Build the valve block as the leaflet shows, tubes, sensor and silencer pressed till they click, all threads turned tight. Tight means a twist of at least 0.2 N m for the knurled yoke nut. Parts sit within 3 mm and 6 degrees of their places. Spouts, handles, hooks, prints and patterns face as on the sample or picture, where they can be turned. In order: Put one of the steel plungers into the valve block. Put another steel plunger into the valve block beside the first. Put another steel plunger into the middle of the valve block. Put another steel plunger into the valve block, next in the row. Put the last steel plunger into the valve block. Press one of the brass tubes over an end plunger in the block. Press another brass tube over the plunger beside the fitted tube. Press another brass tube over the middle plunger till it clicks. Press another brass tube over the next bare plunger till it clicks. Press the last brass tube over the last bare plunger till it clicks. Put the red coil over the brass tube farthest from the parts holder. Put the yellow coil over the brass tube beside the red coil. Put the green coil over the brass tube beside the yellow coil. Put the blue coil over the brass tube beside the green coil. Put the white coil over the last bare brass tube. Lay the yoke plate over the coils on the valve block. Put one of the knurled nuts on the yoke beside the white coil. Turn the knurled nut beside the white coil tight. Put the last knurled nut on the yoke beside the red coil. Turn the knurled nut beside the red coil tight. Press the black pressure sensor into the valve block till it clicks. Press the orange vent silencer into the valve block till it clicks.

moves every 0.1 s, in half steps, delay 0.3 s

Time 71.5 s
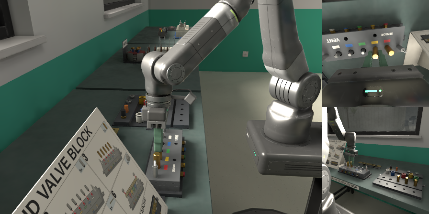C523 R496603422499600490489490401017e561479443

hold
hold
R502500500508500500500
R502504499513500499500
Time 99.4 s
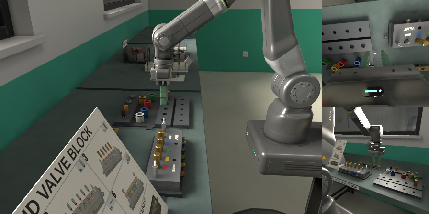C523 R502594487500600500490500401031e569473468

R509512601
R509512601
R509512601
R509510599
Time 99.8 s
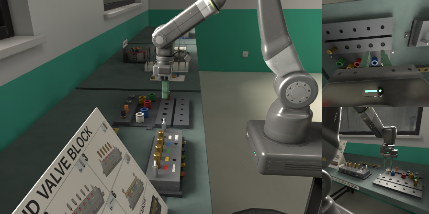C523 R503596507500600499490500401031e565475477

R509510599
R509512599
R509514591
R508516576
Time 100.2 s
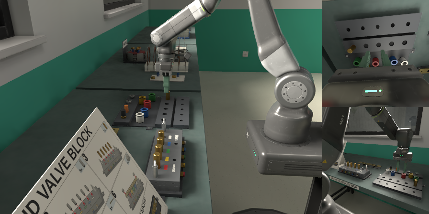C523 R505599532500600499490499401031e560479488

R504516550
R504514528
hold
R502500500
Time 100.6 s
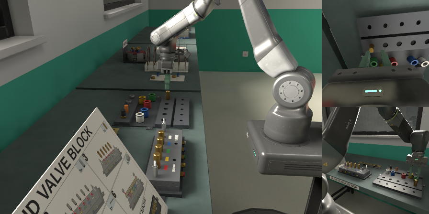C523 R507603551500600499490499401031e557484500

hold
hold
hold
hold
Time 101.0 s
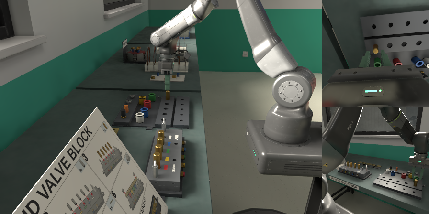C523 R507604554500600500490500401031e555486502

R501498494
hold
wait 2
R503504497
R503514497
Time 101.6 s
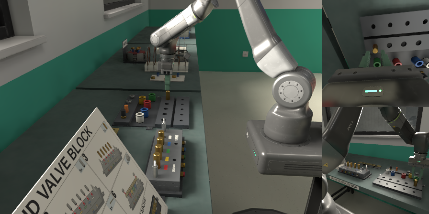C523 R507604553500600500490500401031e555486502

R500526498
R500532498
R502526499
R502516499500500500469
R502508499
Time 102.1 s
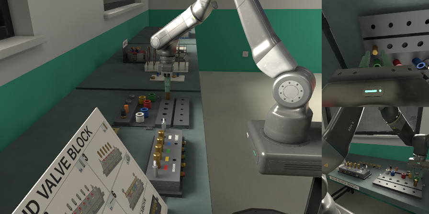C523 R507608553500600500490500401031e554487503

hold
hold
R500498498
hold
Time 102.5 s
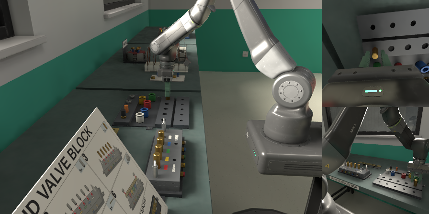C523 R507613553500600500490500401031e552489504

hold
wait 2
R502486499
R502468499
R501440496
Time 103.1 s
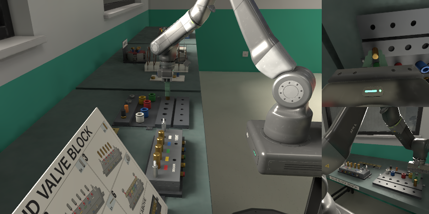C523 R507613553500600500490500401017e552489504

R501424486
R500432451
R496452415498500500500
R494468396496500501500
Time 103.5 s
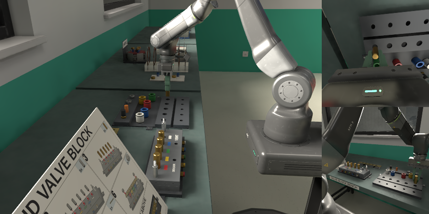C523 R507606553500600500490500401017e555486502

R493480391
R493486391496500501500
R496486390
R496486390496500501500
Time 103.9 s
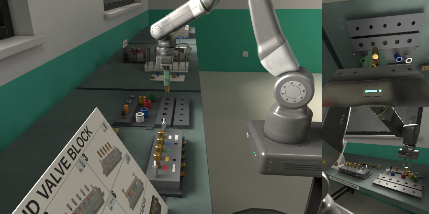C523 R505594534500600499490498401017e562479491

R493486391496500501500
R493486391496500501500
R493486391496500499500
R493486391496500501500
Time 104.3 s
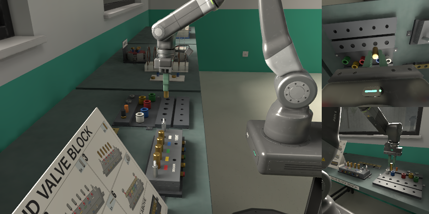C523 R504592513499600497490497401017e567474480

R493488391496500501500
R493486391494500501500
R493486391
R493490391496500501500
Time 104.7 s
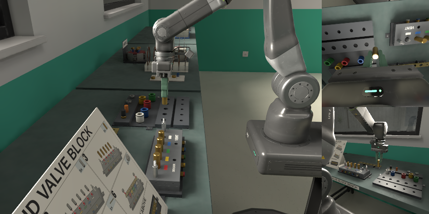C523 R502588486499600494490494401017e572472470

R494500396496500501500
R494526422
R495550452
R497550479
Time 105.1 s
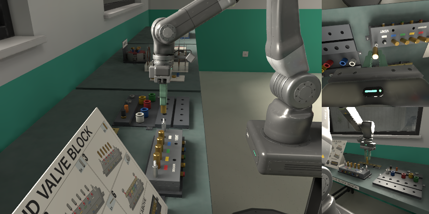C523 R500586462499600492490492401017e574471463

R499534496
R502516500
hold
hold
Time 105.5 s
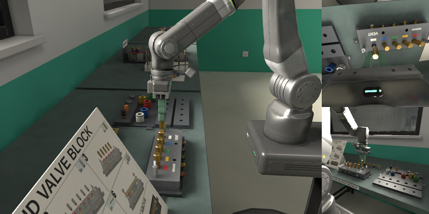C523 R499596452499600491490491401017e569473458

hold
R501500502498500500500
hold
R501510502
R502518500
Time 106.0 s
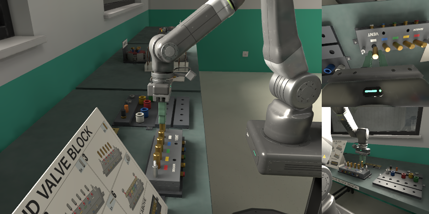C523 R499597452499600490490490401017e567474457

R502522500
R502520500
R502514500
R502508500
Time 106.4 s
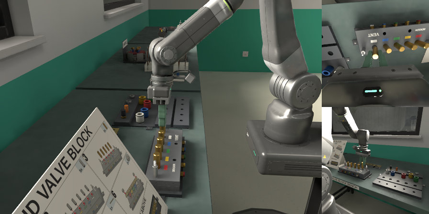C523 R500600452499599490490490401017e565475457

R501504502
R501504504
R501504502504500501500
R500506500508500500500
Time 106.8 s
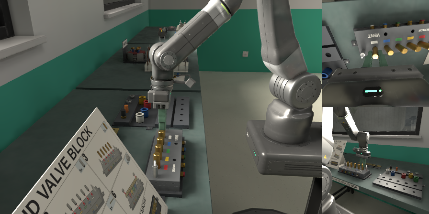C523 R500603453499599490490490401017e563476457

R500502498508500500500
hold
hold
hold
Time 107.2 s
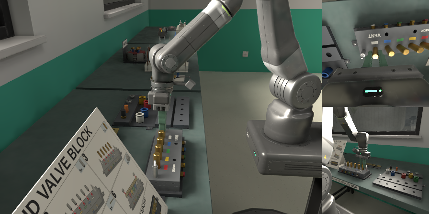C523 R500604453499600494490494401017e562476456

hold
R502502499506500499500
R501504494511500498500
R501510496508500500500
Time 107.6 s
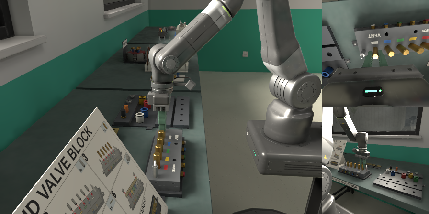C523 R500604453499600494490494401017e562476455

R500514498
R502522499
R502528499
R500528498
